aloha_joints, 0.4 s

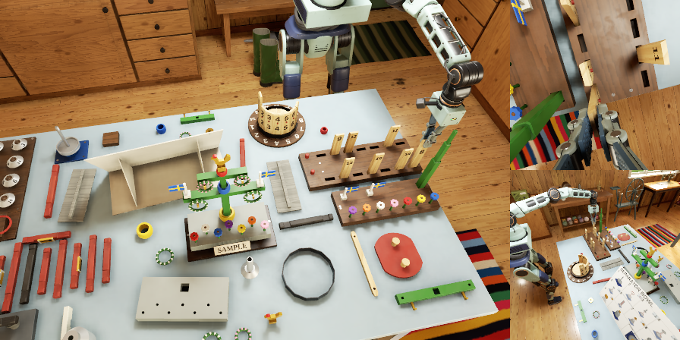R joints -20 77 -32 30 32 77 95, 720 149 146, 1 0 -100, -100 1 -1, 9. Torso joints 434. Base. Camera 1403 -585 1108, -57 12 -81, 20 98 0
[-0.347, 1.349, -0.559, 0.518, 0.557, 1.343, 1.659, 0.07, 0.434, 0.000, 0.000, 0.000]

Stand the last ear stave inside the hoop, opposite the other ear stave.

[-0.349, 1.335, -0.559, 0.522, 0.555, 1.353, 1.658, 0.00, 0.434, 0.000, 0.000, 0.000]
